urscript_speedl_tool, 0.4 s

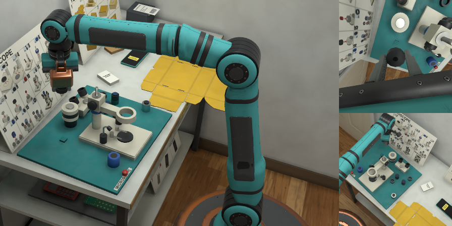R -265 941 1277, 0 100 0, 97 0 23, 39. Camera 1158, 6 62 78, 100 -10 0

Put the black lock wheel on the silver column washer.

speedl(in_tool([-0.005, 0.120, -0.049, 0.00, 0.00, -0.66]), a=5)
rq_move(188)
